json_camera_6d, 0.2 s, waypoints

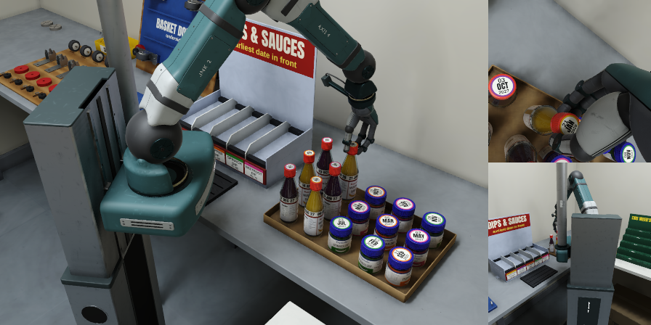R 278 -37 1360, -30 90 32, 77 3 64, 24, tips 15 26 124, 24 64 125, 6 66 125. Base. Camera 963, -3 -81 -58
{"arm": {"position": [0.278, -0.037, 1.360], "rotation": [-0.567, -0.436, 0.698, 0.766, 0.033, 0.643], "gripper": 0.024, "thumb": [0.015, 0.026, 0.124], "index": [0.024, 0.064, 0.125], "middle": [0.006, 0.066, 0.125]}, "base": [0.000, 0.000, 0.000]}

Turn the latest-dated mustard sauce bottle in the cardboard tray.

{"arm": {"position": [0.284, -0.028, 1.372], "rotation": [-0.574, -0.433, 0.695, 0.761, 0.030, 0.648], "gripper": 0.009, "thumb": [0.016, 0.038, 0.121], "index": [0.022, 0.055, 0.122], "middle": [0.006, 0.060, 0.122]}, "base": [0.000, 0.000, 0.000]}
